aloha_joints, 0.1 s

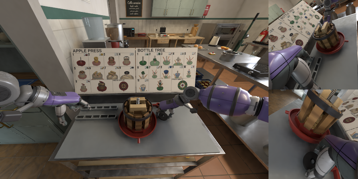R joints 79 71 -83 98 108 -45 -53, 438 -272 33, 0 0 -100, 42 91 -1, 33, tips 15 14 124, 15 80 125, 6 44 71, -10 40 63. L joints 114 70 -95 124 93 -52 -2, 415 168 198, 0 0 -100, -57 82 0, 59, tips 15 4 124, 15 -98 125, 6 -44 74, -10 -40 66. Torso joints 492. Base. Head -12 38. Camera 137 -18 517, 77 -16 -61, -21 -98 0
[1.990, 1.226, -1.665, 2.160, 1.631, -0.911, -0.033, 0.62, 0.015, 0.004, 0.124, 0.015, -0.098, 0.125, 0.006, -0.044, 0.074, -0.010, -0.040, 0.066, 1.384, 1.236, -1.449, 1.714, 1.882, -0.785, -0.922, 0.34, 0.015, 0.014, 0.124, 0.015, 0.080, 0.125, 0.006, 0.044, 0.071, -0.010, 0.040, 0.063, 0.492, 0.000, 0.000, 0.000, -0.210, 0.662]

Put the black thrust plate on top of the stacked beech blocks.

[1.990, 1.226, -1.665, 2.160, 1.631, -0.911, -0.033, 0.62, 0.015, 0.004, 0.124, 0.015, -0.098, 0.125, 0.006, -0.044, 0.074, -0.010, -0.040, 0.066, 1.385, 1.237, -1.449, 1.715, 1.882, -0.786, -0.921, 0.19, 0.017, 0.037, 0.120, 0.017, 0.058, 0.121, 0.006, 0.044, 0.068, -0.010, 0.040, 0.060, 0.492, 0.000, 0.000, 0.000, -0.208, 0.663]
